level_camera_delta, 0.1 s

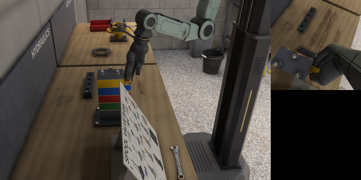R -29 531 1015, -21 74 -64, -6 64 77, 20, tips 20 35 149, 30 74 151, 8 74 150, -14 52 67. Base. Camera 733, 0 50 87, 100 -1 0

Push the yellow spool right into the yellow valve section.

R499500500500500500501t500500499i500500500m500501500r500500500 B500500500
